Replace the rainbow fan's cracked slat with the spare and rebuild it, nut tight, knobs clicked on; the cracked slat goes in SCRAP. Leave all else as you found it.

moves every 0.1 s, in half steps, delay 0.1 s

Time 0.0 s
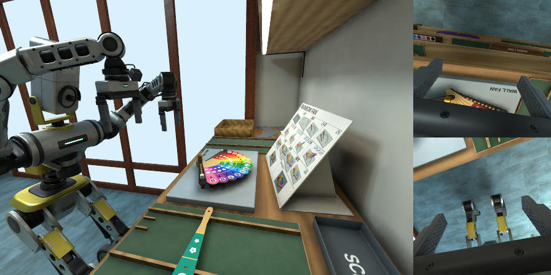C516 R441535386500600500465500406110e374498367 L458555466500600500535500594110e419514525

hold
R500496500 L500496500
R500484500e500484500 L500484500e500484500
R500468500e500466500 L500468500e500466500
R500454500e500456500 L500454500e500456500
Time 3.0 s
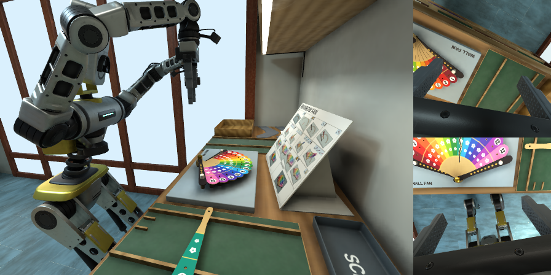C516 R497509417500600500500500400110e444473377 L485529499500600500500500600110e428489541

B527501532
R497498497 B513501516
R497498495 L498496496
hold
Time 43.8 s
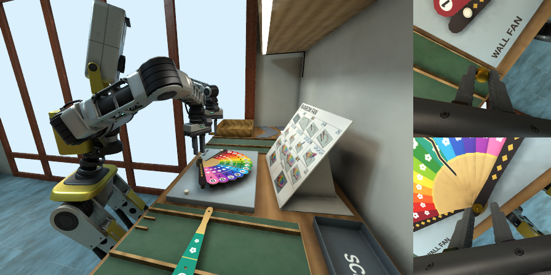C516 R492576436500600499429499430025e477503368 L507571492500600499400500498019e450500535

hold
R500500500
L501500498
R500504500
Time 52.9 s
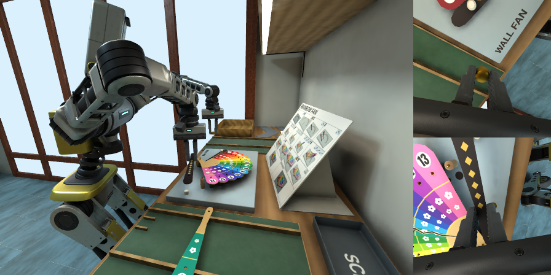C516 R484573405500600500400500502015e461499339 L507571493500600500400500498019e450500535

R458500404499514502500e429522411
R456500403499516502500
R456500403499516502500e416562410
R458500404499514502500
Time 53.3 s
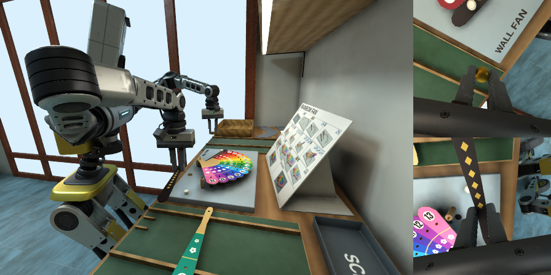C516 R475573384500600501401500513015e445507319 L507571493500600500400500498019e450500535

R458504404497514500500
R458516407497516500500
R461532412499516502500
R473556436499510502500
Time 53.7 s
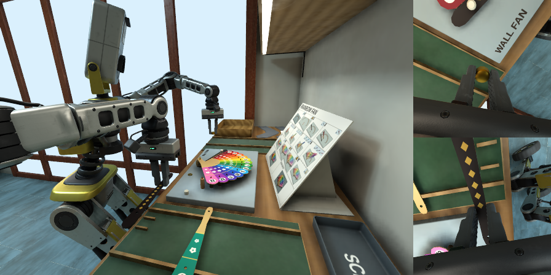C516 R466576365500600501403500524015e423527307 L507571493500600500400500498019e450500535

R484572460
R494568482
R498552493
R498534499
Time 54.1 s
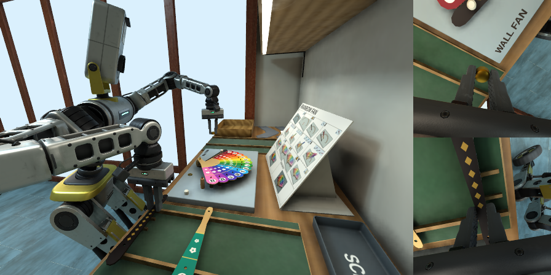C516 R464590360500600500403500525015e417534306 L507571493500600500400500498019e450500535

R500520500
hold
R500502500
hold
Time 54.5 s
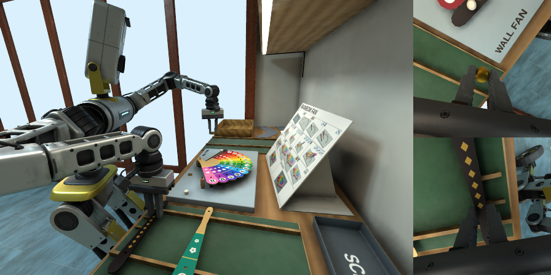C516 R464592360500600500403500525015e417534306 L507571493500600500400500498019e450500535

hold
R500500500500500500510
R500500500500500500509
hold
hold
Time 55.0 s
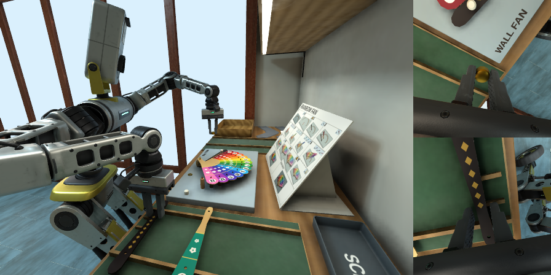C516 R464592360500600500403500525024e417534306 L507571493500600500400500498019e450500535

R500488500
R500468500
R505446507
R512428523500498500500
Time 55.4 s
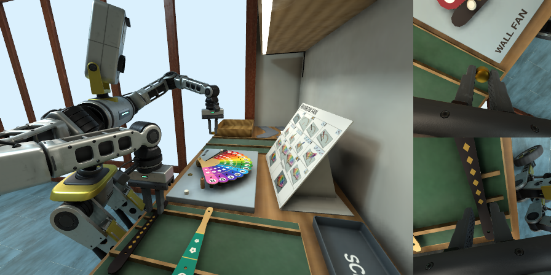C516 R464586360500600500403500525024e417533306 L507571493500600500400500498019e450500535

R524432546500492500500
R535454574500482500500
R543478591500476500500
R545494598500476500500
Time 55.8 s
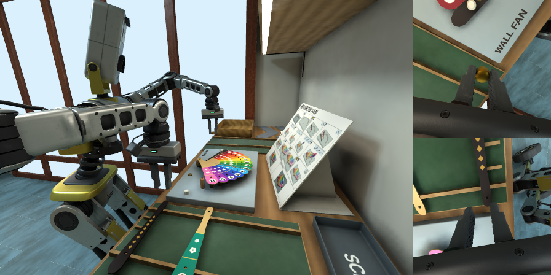C516 R471575374500600500401500514024e436518312 L507571493500600500400500498019e450500535

R547500600500478500500
R547500600503478500500
R547500600503476500500
R548502598501476498500
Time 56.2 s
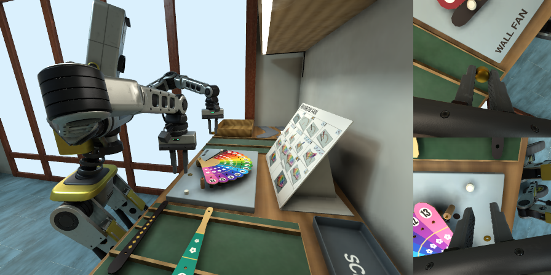C516 R481575395500600500400500498024e457507329 L507571493500600500400500498019e450500535

R549502599501478498500
R549502599501478498500e562488594
R546502594500478500500e553494592
R541506585500480500500e542502583
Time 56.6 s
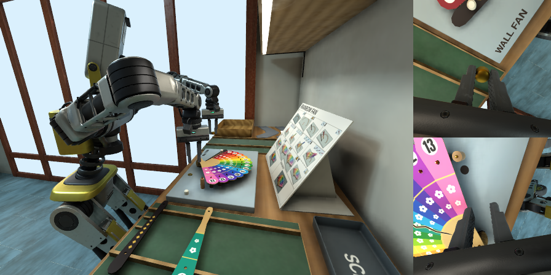C516 R490575416500600499402500481024e471505349 L507571493500600500400500498019e450500535

R531514563503484500500
R520522535
R510522513
hold
